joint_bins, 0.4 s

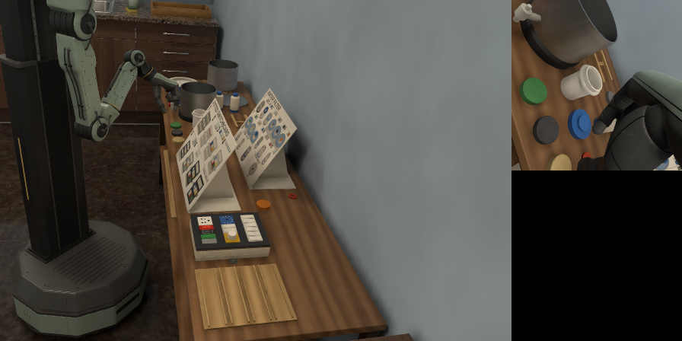R joints -97 2 132 -33 -100 1, 145 423 140, 38 -8 -92, 29 96 3, 21, tips 19 28 149, 20 84 150, 8 52 90, -13 49 80. Torso joints 577. Base. Camera 1351 -1033 927, -39 78 -49, 85 51 12

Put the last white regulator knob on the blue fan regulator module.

105 151 98 137 137 129 46 128 128 128 128 128 128 128 128 128 128 128 128 128 128 128 128
